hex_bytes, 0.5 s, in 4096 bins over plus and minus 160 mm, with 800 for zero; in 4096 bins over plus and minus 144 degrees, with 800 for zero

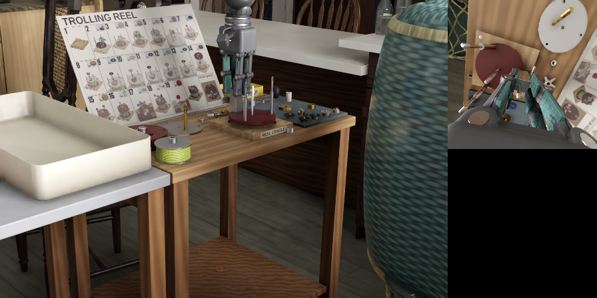R 35 376 1566, -1 100 1, -68 -1 73, 24. Camera 473, 0 33 95, 100 -1 0

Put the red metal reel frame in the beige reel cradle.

7E180A861804801807DE9
